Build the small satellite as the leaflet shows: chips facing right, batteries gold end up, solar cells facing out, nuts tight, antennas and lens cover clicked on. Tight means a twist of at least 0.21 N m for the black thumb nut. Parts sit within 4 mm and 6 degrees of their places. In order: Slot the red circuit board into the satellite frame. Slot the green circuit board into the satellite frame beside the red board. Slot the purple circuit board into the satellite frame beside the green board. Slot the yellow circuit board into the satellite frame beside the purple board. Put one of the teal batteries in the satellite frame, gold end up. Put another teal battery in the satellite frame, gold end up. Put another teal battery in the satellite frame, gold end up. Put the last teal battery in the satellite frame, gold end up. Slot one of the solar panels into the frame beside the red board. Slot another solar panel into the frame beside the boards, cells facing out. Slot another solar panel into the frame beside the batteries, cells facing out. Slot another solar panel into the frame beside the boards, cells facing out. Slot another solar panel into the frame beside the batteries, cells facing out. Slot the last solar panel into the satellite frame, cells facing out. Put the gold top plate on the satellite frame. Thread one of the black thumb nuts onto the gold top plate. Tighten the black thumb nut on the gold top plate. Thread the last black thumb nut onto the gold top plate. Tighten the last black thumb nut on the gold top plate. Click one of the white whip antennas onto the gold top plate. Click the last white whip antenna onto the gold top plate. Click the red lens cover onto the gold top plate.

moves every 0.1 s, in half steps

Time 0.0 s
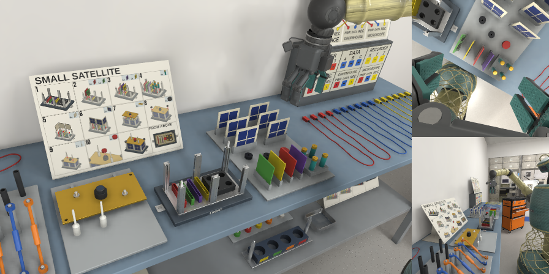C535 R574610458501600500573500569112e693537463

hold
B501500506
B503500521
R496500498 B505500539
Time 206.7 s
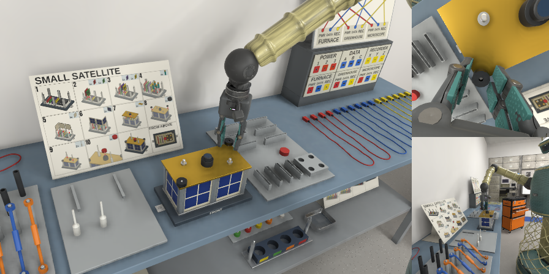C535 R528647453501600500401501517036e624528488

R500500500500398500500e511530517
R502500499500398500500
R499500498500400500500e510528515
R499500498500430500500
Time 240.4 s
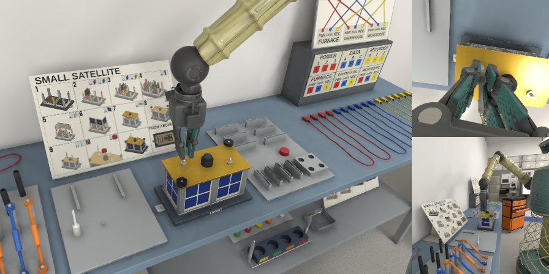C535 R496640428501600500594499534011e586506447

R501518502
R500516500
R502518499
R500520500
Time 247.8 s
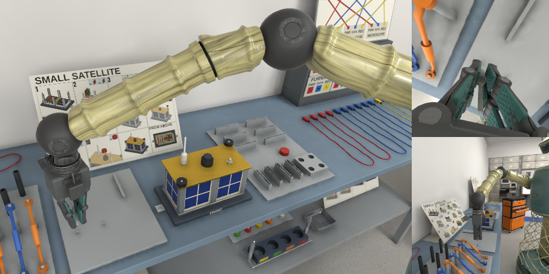C535 R433662388499600500577501564011e541555411

R500404500e514448508
R500396500
R502396499
R504396500
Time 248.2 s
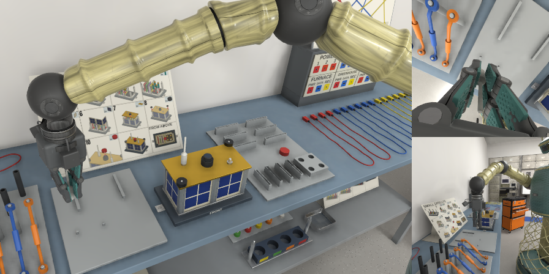C535 R433640388499600500577501564011e545543412

R510400505e521446508
R535418518
R563442531499502498500
R581466538499504498500
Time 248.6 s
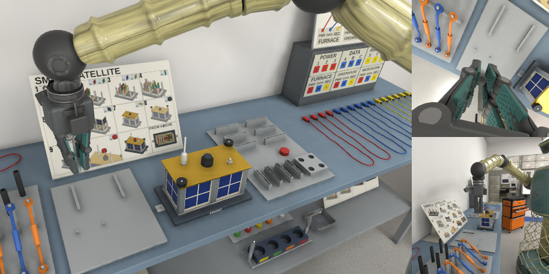C535 R441622392499600500577501563011e553527417

R591488542499504498500e562432560
R593500543499504498500e563442562
R596502546501504497500e564448559
R596500546501504497500e565452554
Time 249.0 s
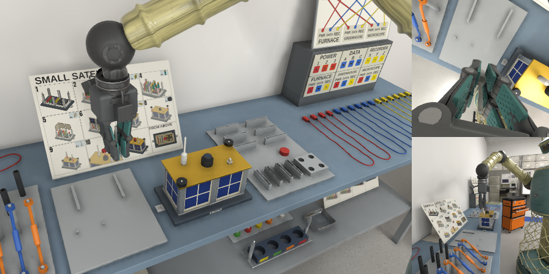C535 R461620401499600500579501561011e567513430

R596500546499504498500e567454550
R594500544499504498500e568456547
R594502544499504498500e568460544
R594502544501504497500e569462541
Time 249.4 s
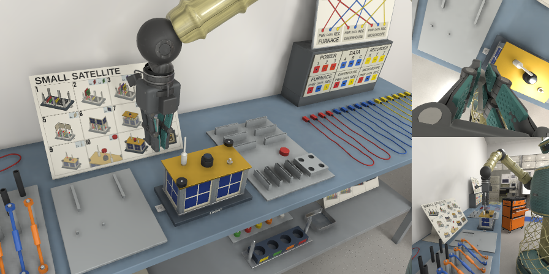C535 R482620411499600499581501559011e583503440

R596502546501504497500e571466540
R596500546499506498500e572468539
R594500544e573470537
R594500544501504497500e575472536
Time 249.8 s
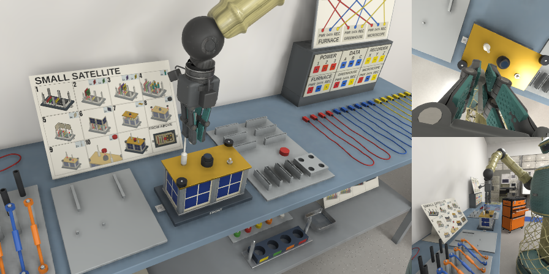C535 R503620421499600499583501556011e599495449

R593502545502504499500e575478533
R589512543502504499500e569484530
R581526538499504498500
R559552529
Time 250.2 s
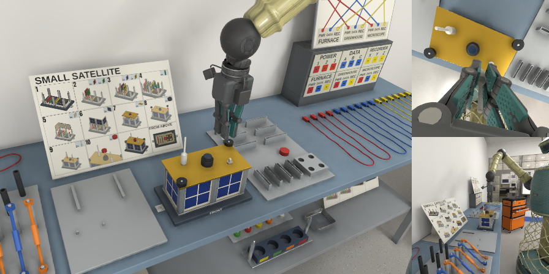C535 R520622429499600500584501554011e614492456

R534570516
R513566506502502499500e472520504
R503550501
R502526499
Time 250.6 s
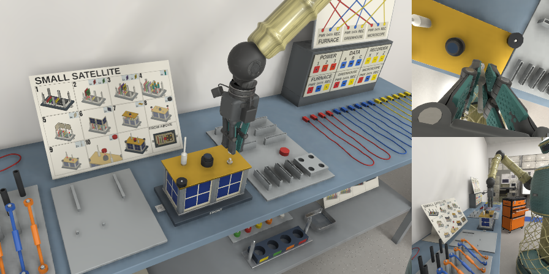C535 R527637432500600500585500553011e610495457

hold
hold
hold
R500510500499500498500
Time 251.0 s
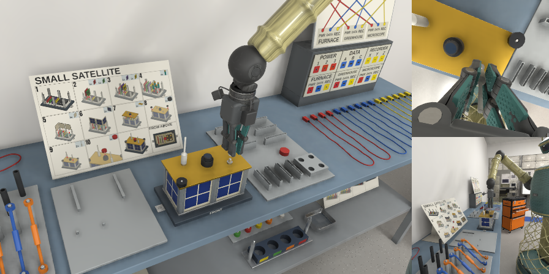C535 R527638432500600500585500553011e610495457

R500520500
R500522500
R500518500
R500516500
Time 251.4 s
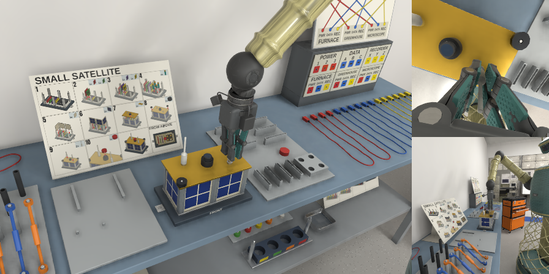C535 R527642432501600499585500553011e607497457

R500518500
R500520500
R500518500e490514506
R500520500499498498500e491516508
